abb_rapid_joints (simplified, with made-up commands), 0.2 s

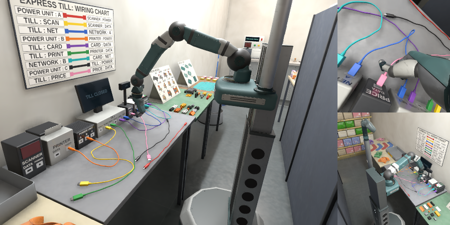R joints -3 63 84 33 -159, 633 1 842, 58 -19 -80, -76 25 -61, 0, tips 64 51 108, 20 47 119, 5 37 70. Torso joints 752. Base. Camera 107 1126 1343, 24 -90 -36, -96 -28 5
MoveAbsJ [-2.7,63.4,83.6,32.7,-159.4], v10, fine, tool0;
g_MoveTo 0.0;
Set_thumb [63.8,51.3,107.8];
Set_index [20.5,46.8,119.3];
Set_middle [5.5,36.6,70.3];
Set_torso [751.7];
Set_base [0.0,0.0,0.0];

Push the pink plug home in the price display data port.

MoveAbsJ [-2.6,63.4,83.6,33.2,-159.5], v20, fine, tool0;
Set_index [20.5,46.5,119.2];
Set_middle [5.2,36.7,70.3];
